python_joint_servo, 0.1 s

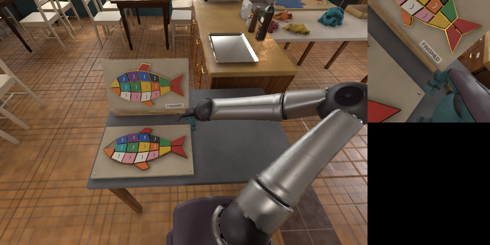R joints 49 53 73 120 81 -40 -110, 503 90 66, -5 1 -100, 97 23 -4, 49, tips 15 15 125, 24 79 126, 6 78 125, -10 41 66, -21 39 59. Torso joints 626. Base. Head -3 52. Camera 17 149 705, 62 -3 -79, -5 -100 0
arm.servo_j([0.850, 0.924, 1.282, 2.094, 1.410, -0.693, -1.920])
arm.gripper.move(0.049)
arm.move_thumb(0.015, 0.015, 0.125)
arm.move_index(0.024, 0.079, 0.126)
arm.move_middle(0.006, 0.078, 0.125)
arm.move_ring(-0.010, 0.041, 0.066)
arm.move_little(-0.021, 0.039, 0.059)
torso.move(0.626)
base.move(0.000, 0.000, 0.000)
head.move(-0.049, 0.903)

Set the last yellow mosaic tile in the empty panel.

arm.servo_j([0.857, 1.015, 1.231, 1.887, 1.497, -0.647, -2.192])
arm.move_index(0.023, 0.079, 0.126)
head.move(-0.052, 0.902)
